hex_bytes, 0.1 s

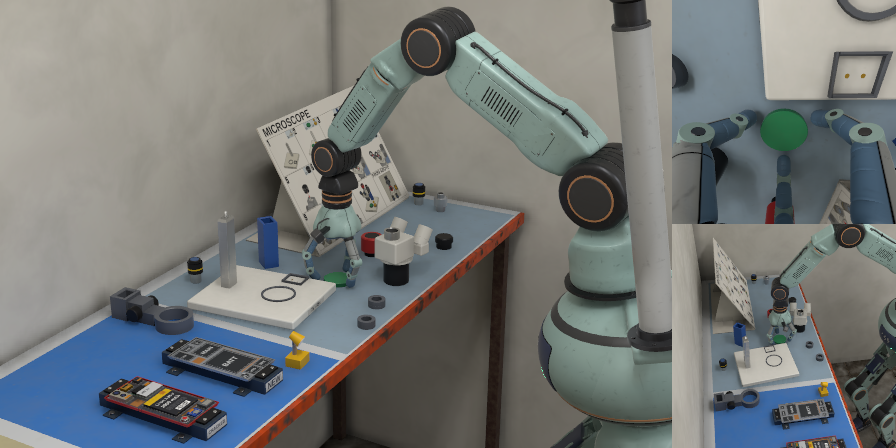R -8 904 2020, 0 100 0, -57 0 82, 69, tips 0 -43 146, 37 21 147, -37 21 147. Base. Camera 1683, 0 37 93, 100 1 0

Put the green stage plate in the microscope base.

7FF7FD80D800800800823800800800800800800800800800800800800
